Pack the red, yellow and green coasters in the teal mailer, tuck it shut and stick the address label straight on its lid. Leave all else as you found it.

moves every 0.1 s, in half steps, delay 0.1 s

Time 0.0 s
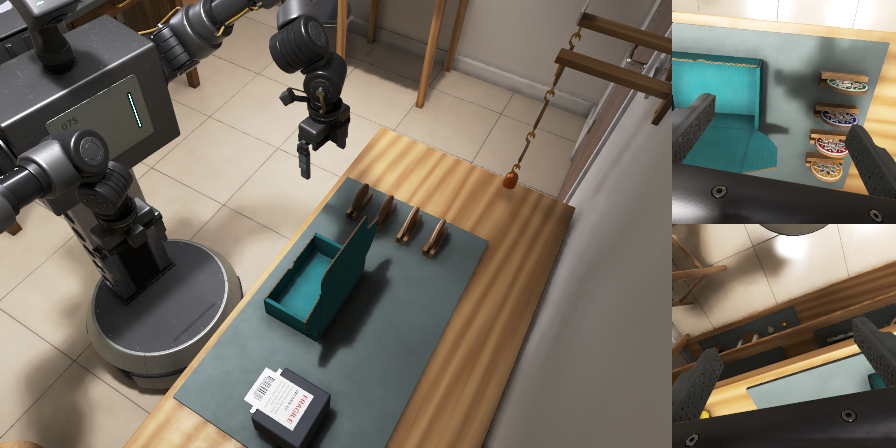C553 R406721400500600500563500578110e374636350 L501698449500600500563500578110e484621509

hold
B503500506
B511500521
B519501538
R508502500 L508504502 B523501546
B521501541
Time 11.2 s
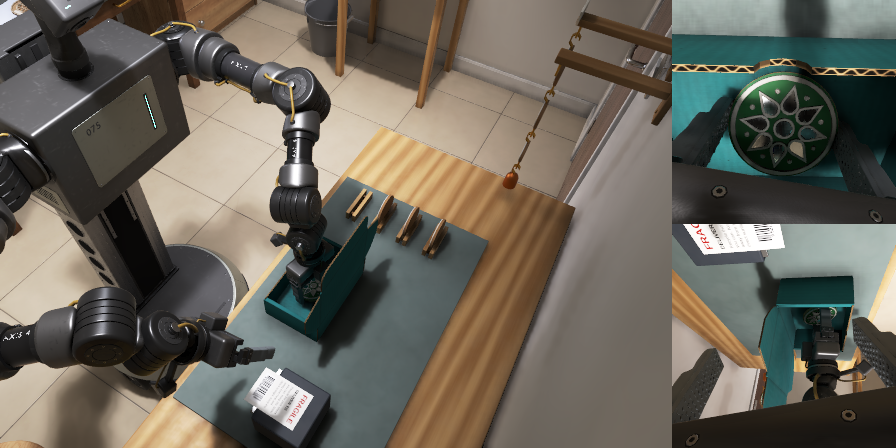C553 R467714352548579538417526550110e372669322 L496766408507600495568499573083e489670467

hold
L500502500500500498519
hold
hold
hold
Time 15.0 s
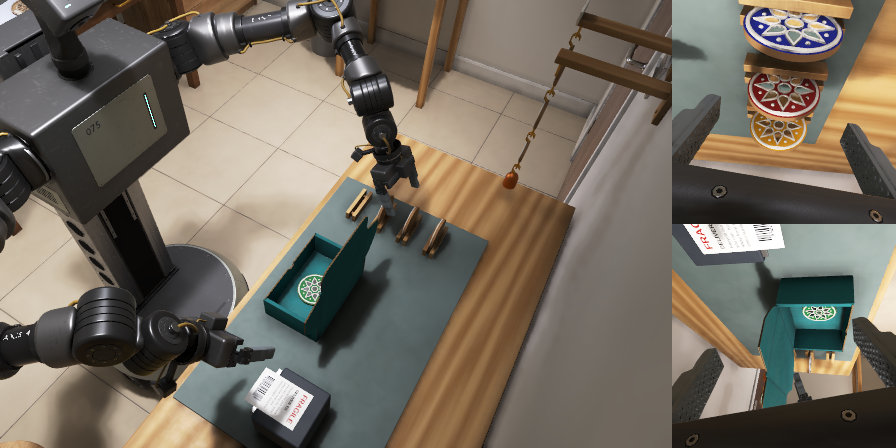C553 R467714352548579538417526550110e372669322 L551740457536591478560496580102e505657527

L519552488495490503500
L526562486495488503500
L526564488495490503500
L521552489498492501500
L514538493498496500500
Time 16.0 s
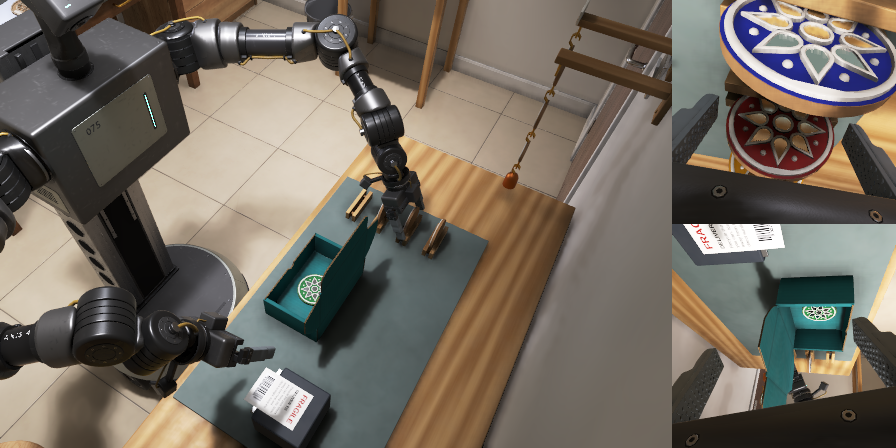C553 R467714352548579538417526550110e372669322 L558758453536591478551500586105e508671519

hold
L500498500500500500476
hold
hold
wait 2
L500500502500500500496
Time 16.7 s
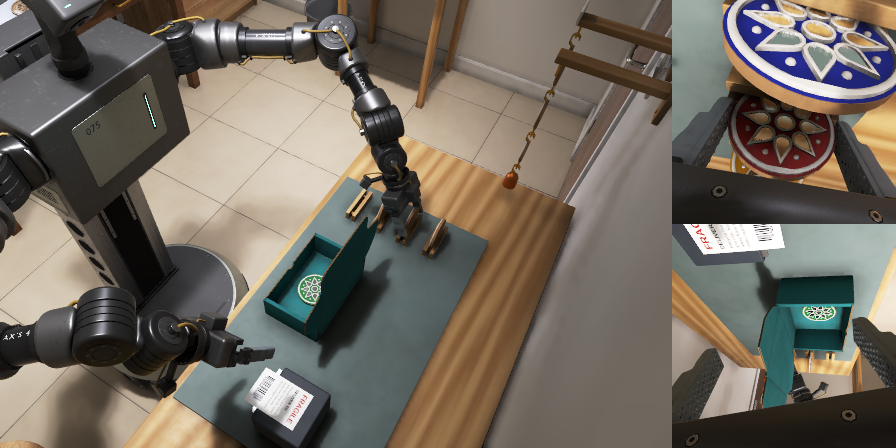C553 R467714352548579538417526550110e372669322 L558758453536591478551500586083e508671519

hold
hold
L500480500e498484500
L500456500e496466499
L500422500e493448504
L494400500e490438508
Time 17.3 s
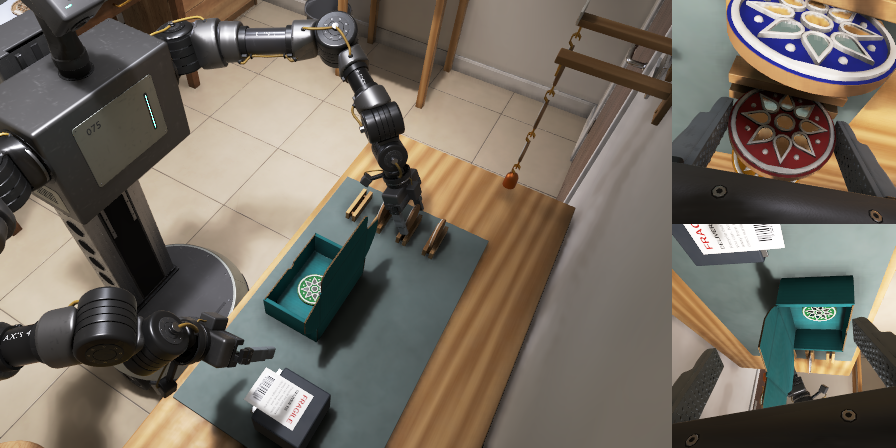C553 R467714352548579538417526550110e372669322 L559753453536591478552500586083e507665520

L475388502503502503500
L448396503506506508500
L412432507511508513500
L380468509514512518500e487458509
L364498501516514518500e491470496
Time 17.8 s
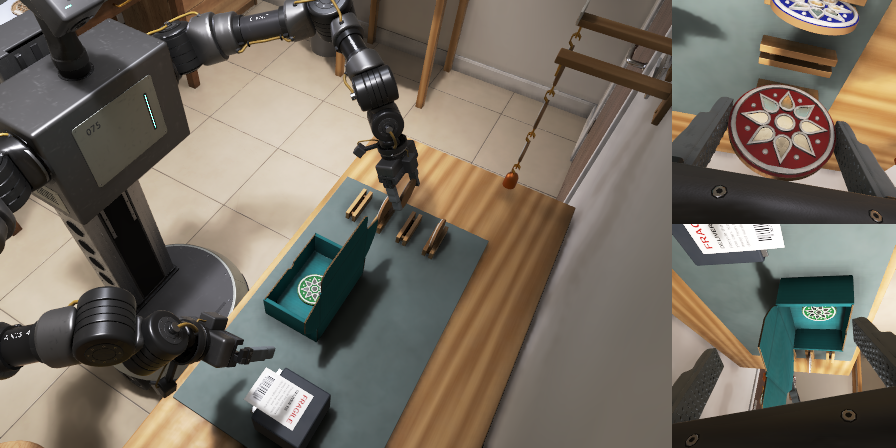C553 R467714352548579538417526550110e372669322 L546731454530593481555499584083e503651523

L361508488515514520500e493478480
L368514461514512518500e493486445
L380514437513510516500e490488417
L396516414511508513500
L410516399508508510500
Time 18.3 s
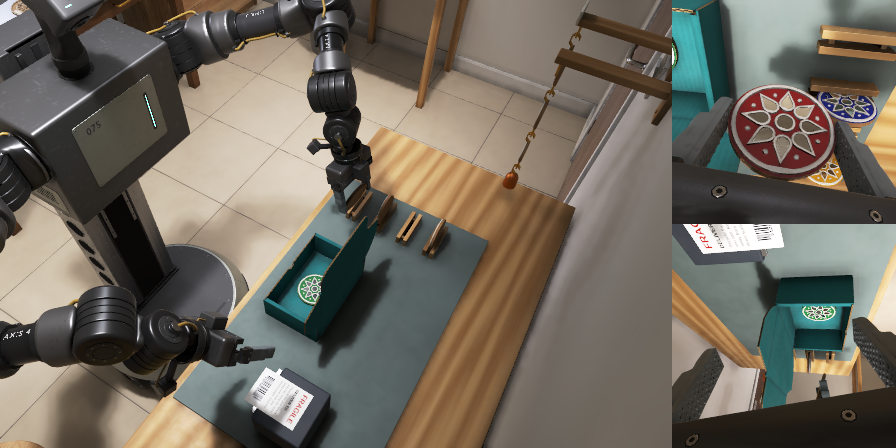C553 R467714352548579538417526550110e372669322 L515732446516598490563498577083e501647509

L423518390506506510500
L430516385504506507500
L437516391505504505500e457512384
L442512401503504505500e454510396
L457510425e461506424
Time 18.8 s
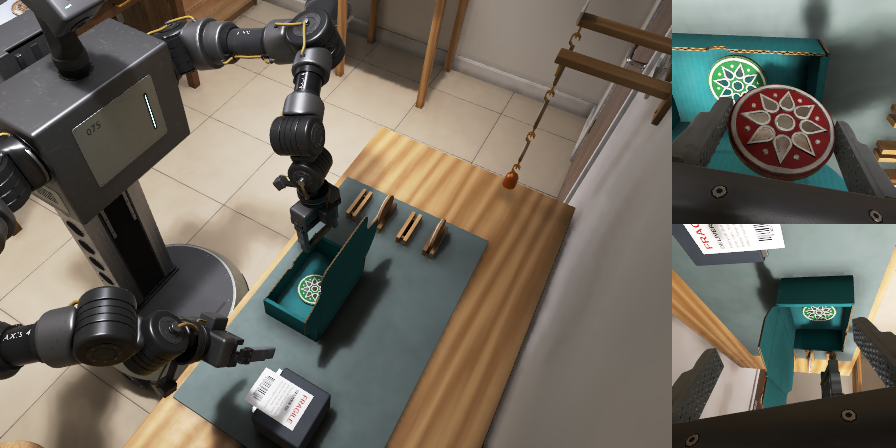C553 R467714352548579538417526550110e372669322 L498736422509599494567498574083e494650484

L470506449501502502500e472508448
L485504476
L496500493
hold
hold
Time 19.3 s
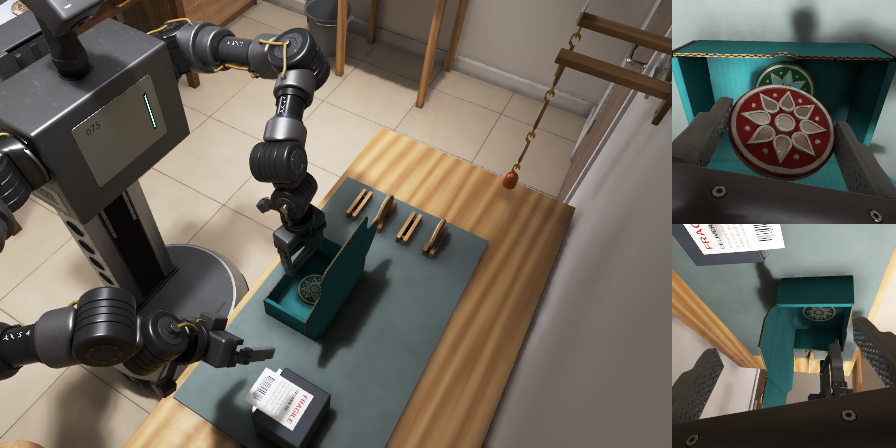C553 R467714352548579538417526550110e372669322 L491738411507600496568498573083e488651472

hold
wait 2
L501498502
hold
hold
L500500500
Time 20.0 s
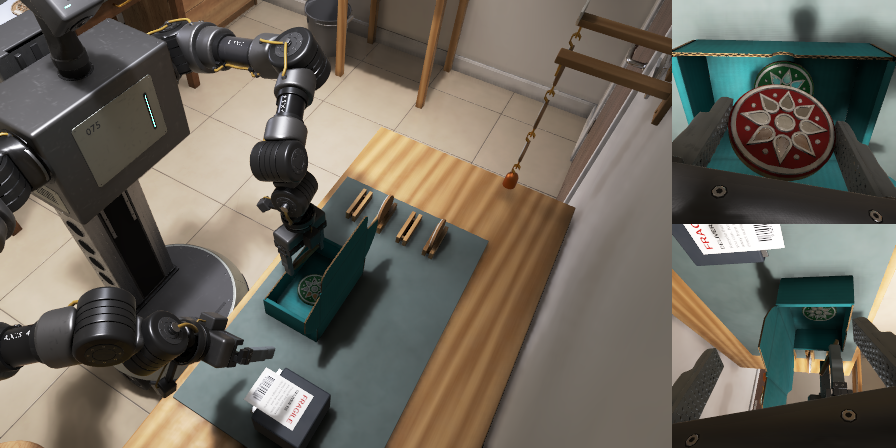C553 R467714352548579538417526550110e372669322 L491737411507600496568498573083e488651473

hold
L500504500
L502520500
L503540503
L505566503
L505580503
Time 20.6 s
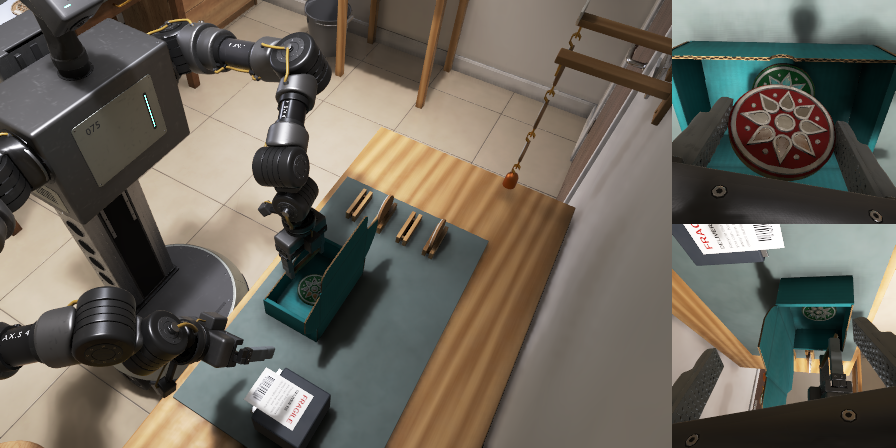C553 R466714352548579538417526550110e372669322 L492745411507600496568498573083e489656472

L506574501
L504552499498500500500
L510532494
L513520489e493512486
L516516485e490508483
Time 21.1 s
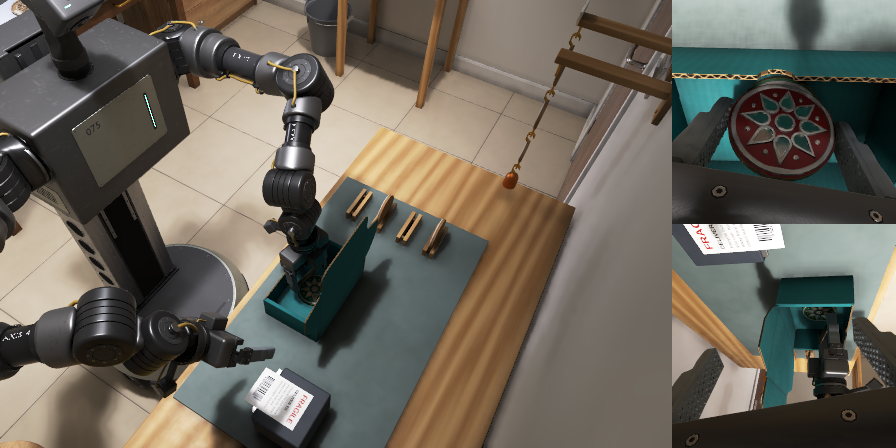C553 R466714352548579538417526550110e372669322 L494757410507600495568498573083e490665470

L516520485
L516526487
L513528491
L510524492
L508522494
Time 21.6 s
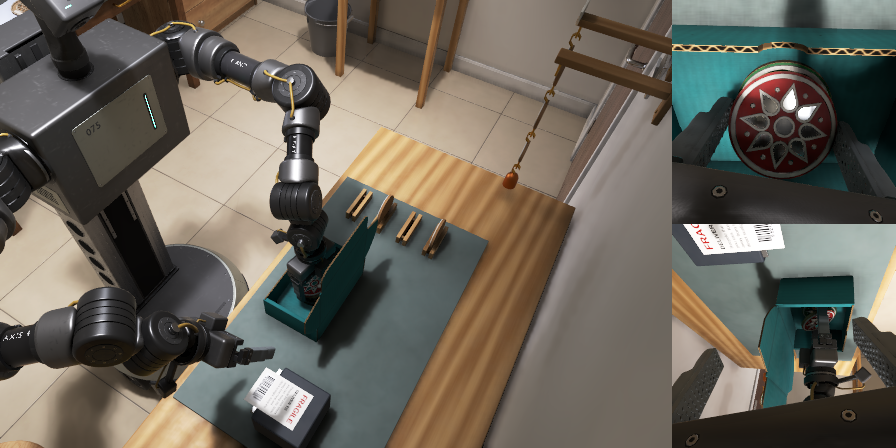C553 R467714352548579538417526550110e372669322 L497762407507600495568498573083e488669467

L505514497
L502506499
hold
hold
L500500500500500500519
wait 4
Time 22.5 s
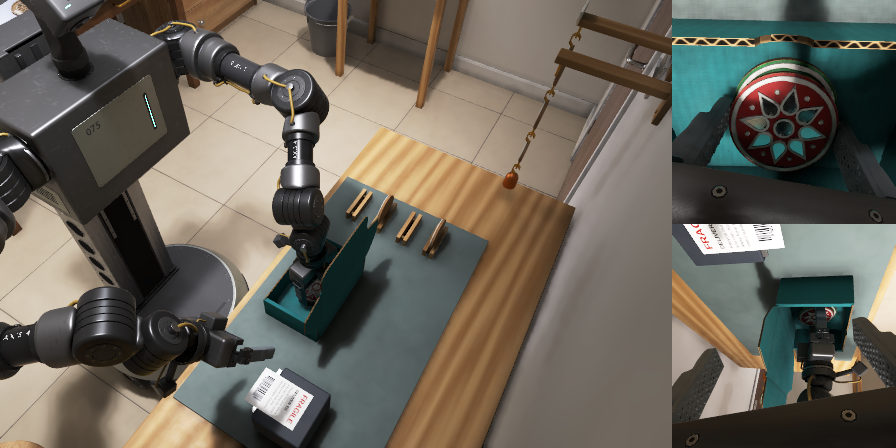C553 R467714352548579538417526550110e372669322 L498764406507600495568499573083e488670466

hold
hold
hold
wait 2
L500478500
L498454501
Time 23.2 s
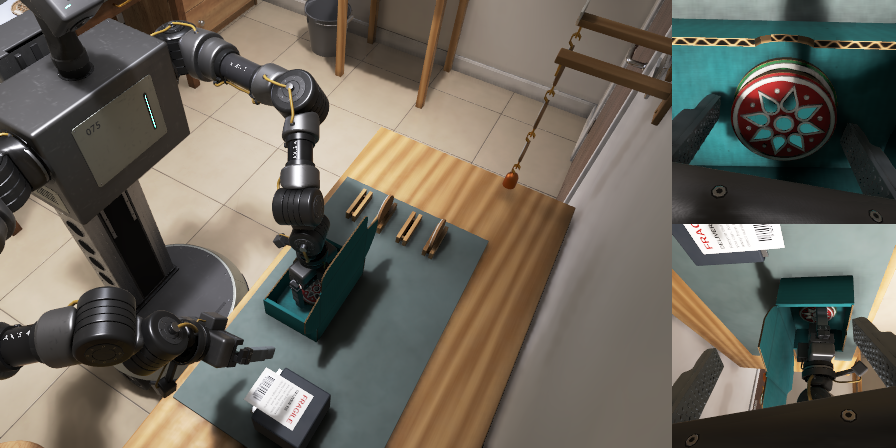C553 R467714352548579538417526550110e372669322 L498764406507600495568498573102e488670466

L490418508499500498500
L481396518499500496500e503420530
L489390543497500495500
L507402572497500495500
L534434601497500495500
